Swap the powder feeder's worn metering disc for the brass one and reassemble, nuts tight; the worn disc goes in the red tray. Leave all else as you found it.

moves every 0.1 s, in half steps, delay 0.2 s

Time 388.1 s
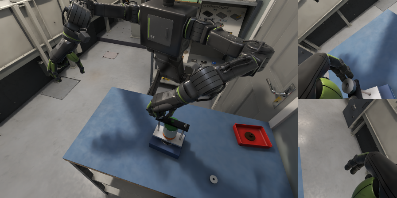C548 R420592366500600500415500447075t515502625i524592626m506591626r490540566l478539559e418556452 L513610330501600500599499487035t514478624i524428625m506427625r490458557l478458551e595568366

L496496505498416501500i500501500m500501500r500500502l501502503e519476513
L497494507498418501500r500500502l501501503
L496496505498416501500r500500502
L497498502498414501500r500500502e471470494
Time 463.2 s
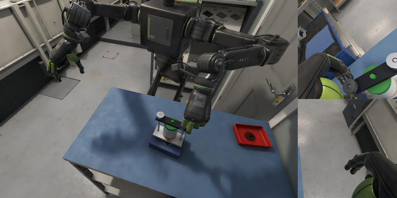C548 R420592366500600500415500447075t515502625i524592626m506591626r490540566l478539559e418556452 L535611320500600499535501594021t515470624i523434625m505435624r491460562l479461556e613566376

L500496500500546500500
L498498501498552501500t501469487m501513495r500499497l500500498
L500498503498554501500
L500496503500554500500t500469487m500512495l500499498
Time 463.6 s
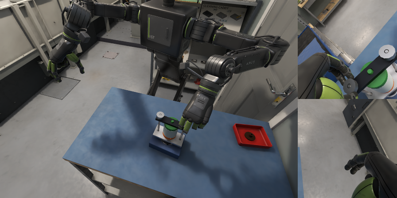C548 R420592366500600500415500447075t515502625i524592626m506591626r490540566l478539559e418556452 L535611320500600500560500580021t518470624i524434625m505436624r491460559l479459554e615568377

L498498504500552500500e495498496
L498498504498552501500t499469487i497517494r499499499
L498496504500552500500
L498496504500554500500
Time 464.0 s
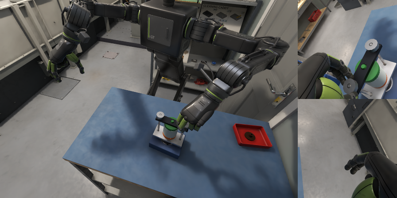C548 R420592366500600500415500447075t515502625i524592626m506591626r490540566l478539559e418556452 L535611320500600499586501551021t517470624i524434625m505436624r491459557l478459552e616569378

L498498504500554500500r500498499l500500499
L498496504500554500500
L498496504500552500500e462494478
L498496504498552501500
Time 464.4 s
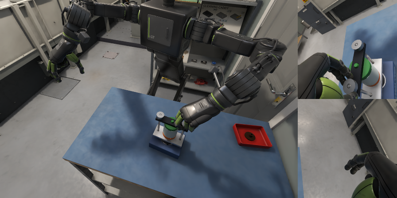C548 R420592366500600501415500447075t515502625i524592626m506591626r490540566l478539559e418556452 L535611320499600500599501514021t517470624i523434625m505436624r490457556l478458551e612569375

L499496506498554501500t498469487m501512495
L499496506500548500500
L499496506499534498500
L499496506499524498500
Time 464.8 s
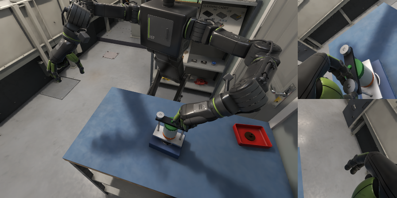C548 R420592366500600500415500447075t515502625i524592626m506591626r490540566l478539559e418556452 L535611319498600500597501475021t517470624i523434625m505436625r490457556l478458551e604568370

L499496506500520500500
L499496506500518500500
L499496506499518498500t497469487
L499496506499518498500
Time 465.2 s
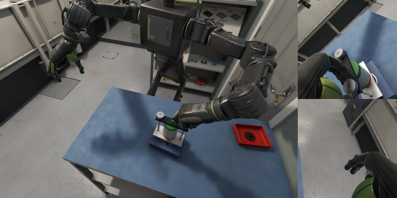C548 R420592366500600500415500447075t515502625i524592626m506591626r490540566l478539559e418556452 L535611319498600500591502459021t517471624i523434625m506436625r490457556l478458551e599569367

L499496506499518498500
L499496506500518500500
L499496506500518500500
L499496506499520498500
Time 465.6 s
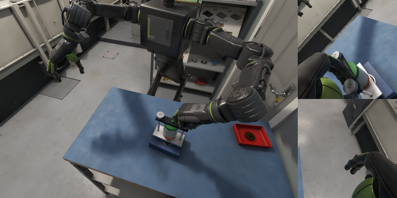C548 R420592366500600500415500447075t515502625i524592626m506591626r490540566l478539559e418556452 L535611319499600500585501447021t517471624i523434625m506436625r490457556l478458551e595569366

L499496506499520498500t496469487m500512495e470492492
L499496506499524498500
L499496506499536498500
L499496506500498500500
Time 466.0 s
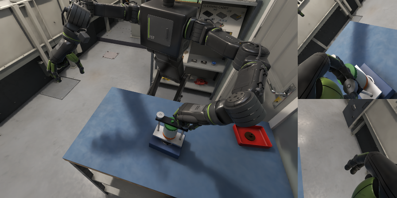C548 R420592366500600500415500447075t515502625i524592626m506591626r490540566l478539559e418556452 L535611319498600500577501436021t517471624i523434625m506436625r490457556l478458551e590568365

hold
L501496504
hold
hold
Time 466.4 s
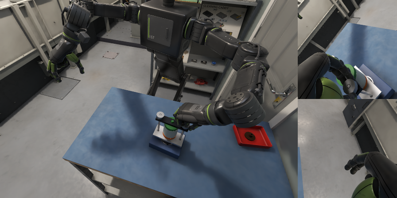C548 R420592366500600500415500447075t515502625i524592626m506591626r490540566l478539559e418556452 L535611320498600500576501435021t514471624i523434625m506435625r490457556l478458551e589568364

Lt497474490i498514495m500511496
Lt498489497i499506499m500505499
Lt500501500i500499500m500499500
Lt500503500i500497500m500497500
Lt500504500i500495500m500495500
Lt499514500i500485500m500485500r500502504l500501503
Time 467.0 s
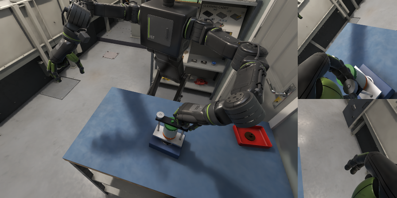C548 R420592366500600500415500447075t515502625i524592626m506591626r490540566l478539559e418556452 L535611320498600500576501435023t515472624i523433625m506435625r490457556l478458551e589568364

Lt500518499i500486500m500485500r500501503
Lt500513500i500491500m500489500r500502507l501502506
Lt500505500r500500504
Lr500500504l500500503
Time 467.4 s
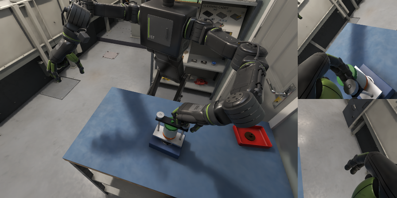C548 R419592366500600500415500447075t515502625i524592626m506591626r490540566l478539559e418556452 L534611319498600500576501435048t515484624i524421625m506422625r490458558l478459553e589568364

Lt500499500r500500502l500500502
Lr500500502l500500502
hold
L501482504r500501502
L501466504500498500500l501500501
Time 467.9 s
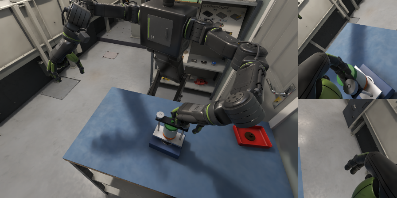C548 R420592366500600500415500447075t515502625i524592626m506591626r490540566l478539559e418556452 L534611319498600500576501435056t515489624i524418625m506418625r490459564l478461558e589568364

L496462505500482500500
L490468507499462498500
L484478512499448498500e547488518
L476484515500440500500
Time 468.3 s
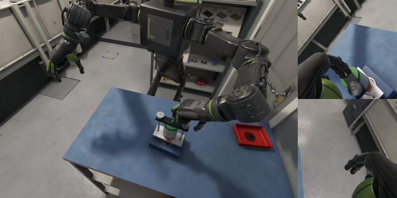C548 R420592366500600500415500447075t515502625i524592626m506591626r490540566l478539559e418556452 L534605320498600500579501439056t515489624i524418625m506418625r490460566l479461559e590566365

L469488519500438500500
L465490520500438500500
L465490520500436500500
L465490520500436500500e522486514
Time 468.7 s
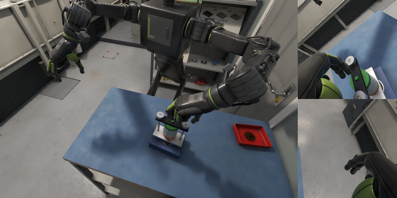C548 R420592366500600500415500447075t515502625i524592626m506591626r490540566l478539559e418556452 L530602322500600500597500477056t515489624i524418625m506418625r490460566l479461559e601565369

L465492520500438500500
L463490521498438501500
L465490520500438500500
L464492518500436500500
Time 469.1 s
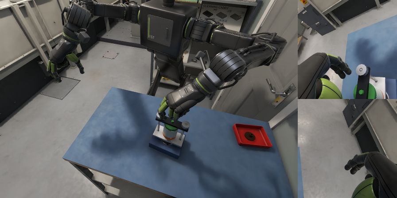C548 R420592366500600501415500447075t515502625i524592626m506591626r490540566l478539559e418556452 L522601325501600500597500525056t515489624i524418625m506418625r490460566l479461559e606562372

L465496517500436500500
L472500515500438500500e467470491
L481506511500446500500e468470493
L491510509500458500500e473484492
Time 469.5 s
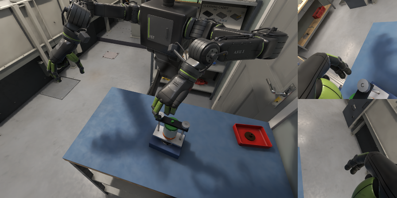C548 R420592366500600500415500447075t515502625i524592626m506591626r490540566l478539559e418556452 L514600329501600500575500566056t515489624i524418625m506418625r490460566l479461559e604558372

L496508505500474500500
hold
hold
hold
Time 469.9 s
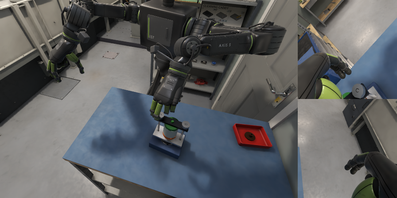C548 R419592366500600500415500447075t515502625i524592626m506591626r490540566l478539559e418556452 L512602330501600500551500586056t515489624i524418625m506418625r490460566l479461559e599554371

L499516506t500496500i500504500m500504500
L499532506t500488500i500512500m500512500
L501536504t500488500i500512500m500512500
L501528504t500489500i500512500m500512500
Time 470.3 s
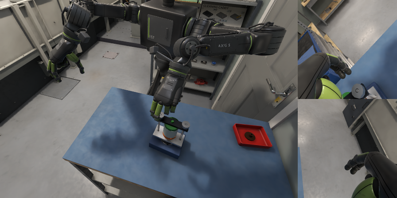C548 R420592366500600500415500447075t515502625i524592626m506591626r490540566l478539559e418556452 L511605330501600500550500586052t515487624i524420625m506420625r490460566l479461560e599556370

L501516504t500491500i500505500m500505500
Lt500498500i500504500m500505500
Lt500497500i500502500
Lt502484495i499510497m500509496r500500499l500500499
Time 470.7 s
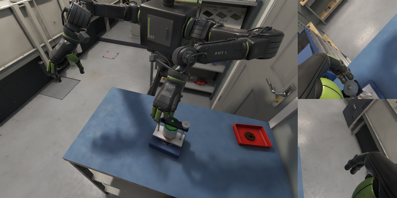C548 R420592366500600501415500447075t515502625i524592626m506591626r490540566l478539559e418556452 L512610330501600500550500586027t515475624i524433626m506433626r490460566l479461559e599557370

Lt504466486i498518493m500517492r500500497l500500497
Lt505460481i497521492m499520490
Lt505465484i497518493m499517492r500500497
Lt504466485i497518494m499518492r500500497l501499498
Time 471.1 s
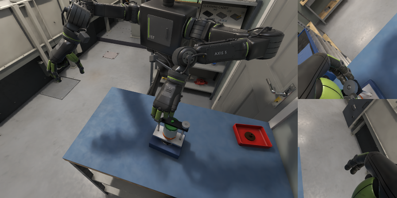C548 R420592366500600500415500447075t515502625i524592626m506591626r490540566l478539559e418556452 L512610330501600500550500586021t515471624i524436625m506435625r490460563l479461557e599557370

Lt504471489i497516495m500515494l501499498
Lt503478493i498512497m500512496r500500497l501499498
Lt502484495i498509497m500509497r500500497l500500498
Lt502489497i499507498m500506498l500500498
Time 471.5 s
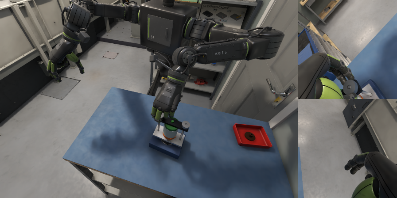C548 R420592366500600500415500447075t515502625i524592626m506591626r490540566l478539559e418556452 L512610330500600500550500586021t515471624i524436625m506435625r490460561l479460555e599557370

Lt501492498i499505499m500505499r500499497l500500498
Lt501494499i499504499m500503499l500499498
Lt501492498i499505499m500504499r499499499
L500498503t502481494i498510497m500509496r499499500l500499500
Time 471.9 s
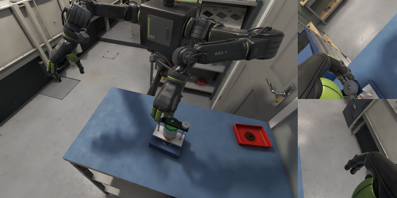C548 R420592366500600500415500447075t515502625i524592626m506591626r490540566l478539559e418556452 L512610330500600500550500586023t515473624i524435625m506435625r491459558l479460553e599557370

L501498502t504470489i497516495m500515494
L501498502t504468487i497516494m499515493r500499500
L501498502500502500500t504467487i497517494m499516493r500499499l500500499
L501498502500516500500
L501498502500532500500
L501498502500544500500i498517494r500499499
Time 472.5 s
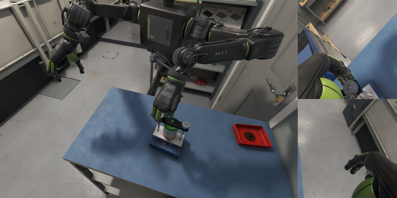C548 R419592366500600500415500447075t515502625i524592626m506591626r490540566l478539559e418556452 L512610330501600500552500585021t515472624i524436625m505436625r490458557l478458552e599557370

L501498502500550500500e512508504
L500498503501552502500
L498498504500554500500t497468487i497518494m500513495
L498498504500554500500
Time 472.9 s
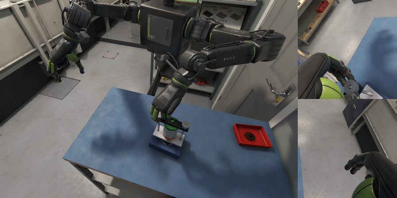C548 R420592366500600500415500447075t515502625i524592626m506591626r490540566l478539559e418556452 L512610330501600500577499563020t520472624i524435625m505438625r490457556l478459551e602560371

L498498504500554500500
L499498506498554501500t495468486m501512494
L501498504498552501500
L500498503500540500500t494468487
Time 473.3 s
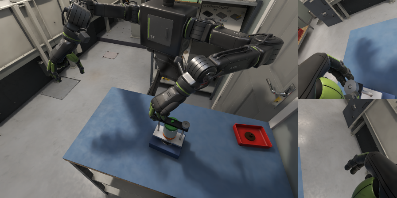C548 R420592366500600500415500447075t515502625i524592626m506591626r490540566l478539559e418556452 L512610330501600500596499528020t520472624i523435626m505438625r490457556l478459551e602563370

L498498504500526500500e483498493
L499498506500520500500t493469487i498519493
L499498506500518500500
L498498504500518500500
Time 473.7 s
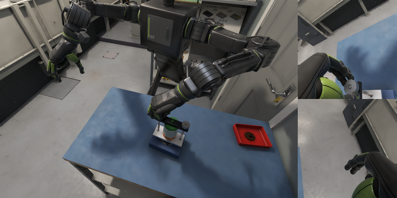C548 R420592366500600500415500447075t515502625i524592626m506591626r490540566l478539559e418556452 L512610330500600500600500503020t520471624i523435626m506438625r490457556l478459551e599564368

L500498503500518500500
L501498504499518498500t493469487i497518494
L500498503499518498500
L500498503500520500500
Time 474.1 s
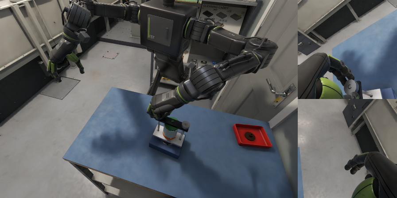C548 R420592366500600500415500447075t515502625i524592626m506591626r490540566l478539559e418556452 L512610330500600500599500488020t518471624i525436625m506437625r490457556l478459551e596565367

L500498503500520500500
L500498503500518500500
L500498503500518500500
L498498504500518500500
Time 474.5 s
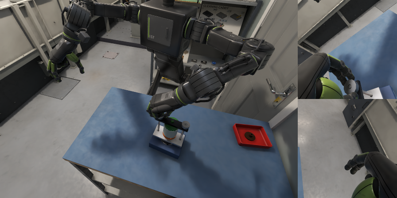C548 R420592366500600500415500447075t515502625i524592626m506591626r490540566l478539559e418556452 L512610330500600500597500476020t517471624i525436626m506437625r490457556l478459551e594566366

L500498503500494500500
hold
hold
hold
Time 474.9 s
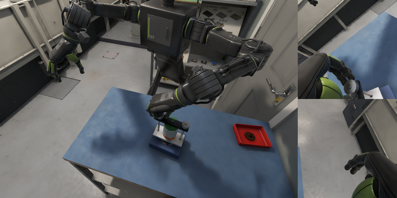C548 R420592366500600500415500447075t515502625i524592626m506591626r490540566l478539559e418556452 L512610330500600500597500475020t515471624i525436626m506436625r490457556l478459551e594566366

hold
Lt497482494i498510497m500508497
Lt500498500i500501500m500501500
Lt500502500i500498500m500498500
Lt500504500i500496500m500496500
Lt499508500i500491500m500491500r500501502l500501501
Lt499520500i500479499m500478500r500503503
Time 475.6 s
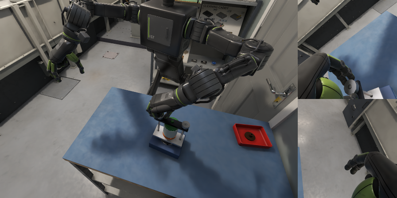C548 R420592366500600500415500447075t515502625i524592626m506591626r490540566l478539559e418556452 L512610330500600500597500475024t516473624i525434626m506436625r490457556l478459551e593566366

L499496506t499516500i499483499m500483500r500502506l501502505
Lt500510500i498490500
Lt500502500i499499500m500498500r500500503
Li499501500r500500502l500500502
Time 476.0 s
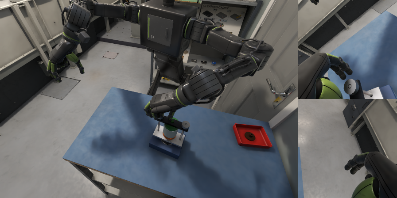C548 R420592366500600501415500447075t515502625i524592626m506591626r490540566l478539559e418556452 L512610330500600500597500474057t515489625i525417625m506417626r490459559l478460553e593566366

Lr500500502l500500502
Lr500500502
L500490503r500500502l500500502
L500472503r500500502
L495462518l500500502
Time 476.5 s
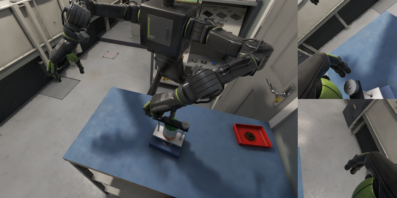C548 R420592366500600500415500447075t515502625i524592626m506591626r490540566l478539559e418556452 L512610330500600500597500474061t515491624i524416625m507415626r490459564l478461558e593566366

L488468545
L481480570
L476496588e519490509
L473506597e512490506
